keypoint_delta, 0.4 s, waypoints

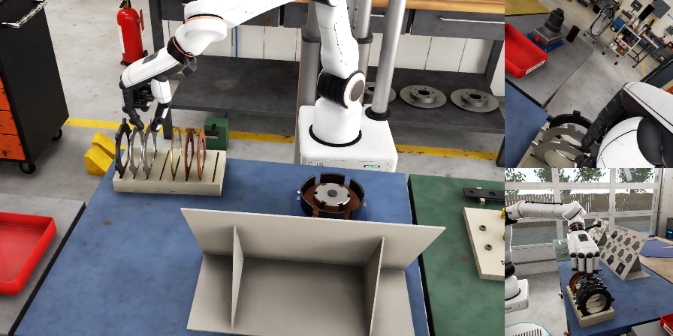R -244 694 1079, -6 100 1, -100 -6 8, 3, tips 21 49 177, 22 84 178, 9 62 106, -14 57 94, -31 56 85. Base. Camera 850, 0 61 79, 100 -1 0

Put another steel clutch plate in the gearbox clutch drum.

R501510500503500500494500500t500500500i500500500m500500500r500500500l500500500 B500501500
